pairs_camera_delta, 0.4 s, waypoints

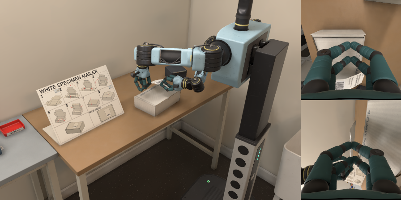R 80 -105 1746, -82 -9 57, 17 91 38, 0, tips 19 -5 130, 19 6 131, -19 8 131, -19 -1 128. L -45 -71 1708, -1 85 53, -75 -36 55, 0, tips 19 6 131, 19 -7 130, -19 -7 130, -19 6 130. Base. Camera 991, 1 -85 -53

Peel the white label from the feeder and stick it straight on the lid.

R: position x=-11 y=+9 z=-16 rotation rx=-0.5 ry=-1.7 rz=-1.0 thumb thumb_x=+0 thumb_y=+15 thumb_z=-8 index index_x=+0 index_y=-23 index_z=-14 middle middle_x=+0 middle_y=-23 middle_z=-14 ring ring_x=+0 ring_y=+16 ring_z=-9 | L: position x=+0 y=+0 z=+0 thumb thumb_x=+0 thumb_y=-1 thumb_z=-1 index index_x=+0 index_y=+4 index_z=-1 middle middle_x=+0 middle_y=+3 middle_z=-2 ring ring_x=+0 ring_y=-3 ring_z=-1 | base forward=+0 left=+0 turn_left=+0.0
